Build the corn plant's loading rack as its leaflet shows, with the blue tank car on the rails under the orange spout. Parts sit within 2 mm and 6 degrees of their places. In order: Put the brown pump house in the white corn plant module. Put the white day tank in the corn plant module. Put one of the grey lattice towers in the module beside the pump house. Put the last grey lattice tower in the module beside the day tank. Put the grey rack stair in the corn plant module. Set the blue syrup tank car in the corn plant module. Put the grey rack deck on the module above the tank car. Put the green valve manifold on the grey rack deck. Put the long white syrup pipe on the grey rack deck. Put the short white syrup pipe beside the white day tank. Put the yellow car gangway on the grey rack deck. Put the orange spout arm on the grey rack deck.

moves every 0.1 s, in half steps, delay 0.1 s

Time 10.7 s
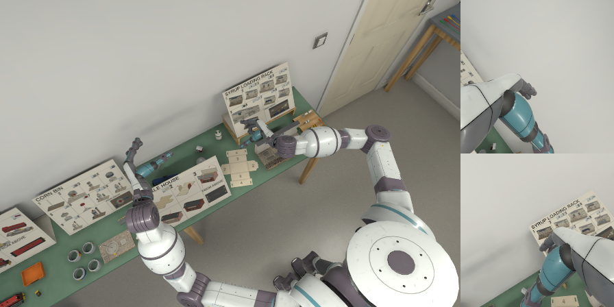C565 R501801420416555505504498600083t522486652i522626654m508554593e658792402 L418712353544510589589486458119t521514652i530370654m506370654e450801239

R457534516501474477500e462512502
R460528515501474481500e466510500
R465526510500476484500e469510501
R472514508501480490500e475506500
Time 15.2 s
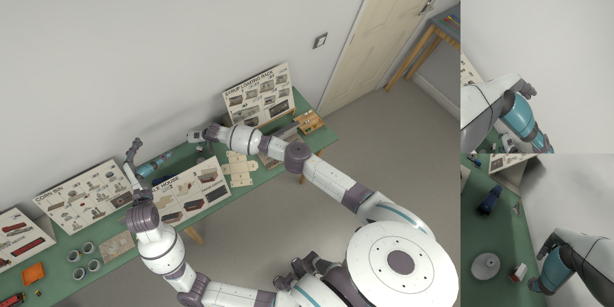C565 R435861438500597526401495516029t522524653i522592654m509554593e563786377 L418712353544510589589486458119t521514652i530370654m506370654e450801239

R509524486500502500500
R511536483
R507534483500502500500
R505532488
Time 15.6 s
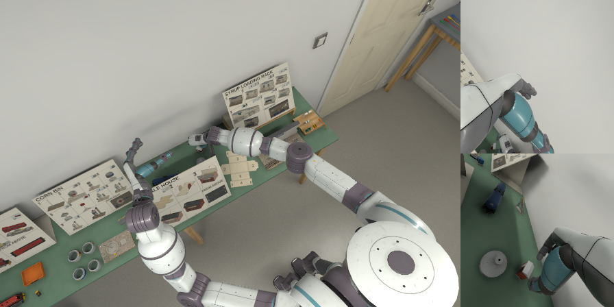C565 R437867435500597526402495518029t522524653i522592654m509554593e566790378 L418712354544510589589486458119t521514652i530370654m506370654e450801239

R502528495
R499524498
R499520498
R500514500
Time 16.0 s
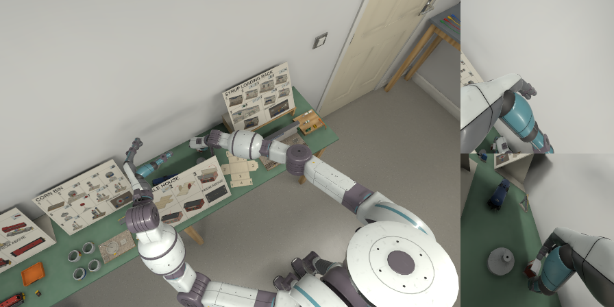C565 R437871434500597526402495518029t522524653i522592654m509554593e565792377 L418712353544510589589486458119t521514652i530370654m506370654e450801239

R501506502
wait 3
Rt500502500i500499500
Rt500506500i501496500
hold
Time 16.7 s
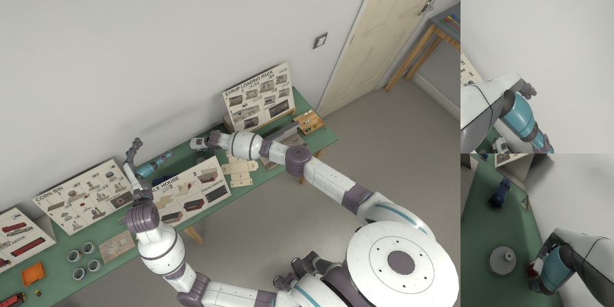C565 R437873434500597526402495518029t522524653i522592654m509554593e565792376 L418712353544510589589486458119t521514652i530370654m506370654e450801239

Ri500496500
Rt500504500i500496500
Rt500504500
Ri500496500
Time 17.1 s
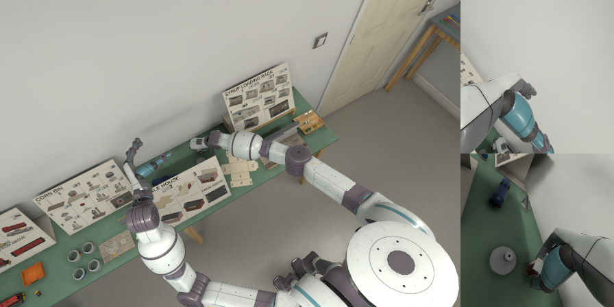C565 R437873434500597526402495518021t522530653i522588654m509554593e565792376 L418712353544510589589486458119t521514652i530370654m506370654e450801239

Rt499504500i500496500
Rt500499500i500499500
Rt500504499i500497499m500500499
Rt501508498i501493499m500500496
